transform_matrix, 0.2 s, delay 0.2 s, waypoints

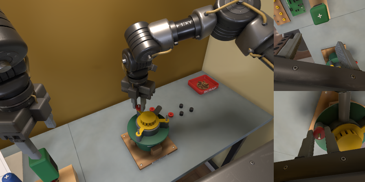R 504 50 958, 0 0 -100, -78 -63 0, 23. L 385 346 1094, 0 0 -100, 90 -43 0, 74. Camera 70 231 1432, 71 -29 -65, -41 -91 -4
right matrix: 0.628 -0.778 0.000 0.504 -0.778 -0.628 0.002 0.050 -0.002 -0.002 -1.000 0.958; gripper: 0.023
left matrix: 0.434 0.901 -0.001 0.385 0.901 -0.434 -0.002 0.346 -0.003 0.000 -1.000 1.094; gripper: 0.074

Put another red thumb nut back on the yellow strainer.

right matrix: 0.633 -0.774 0.001 0.504 -0.774 -0.633 0.002 0.050 -0.001 -0.003 -1.000 0.964; gripper: 0.038
left matrix: 0.435 0.901 0.000 0.385 0.901 -0.435 -0.002 0.345 -0.001 0.001 -1.000 1.094
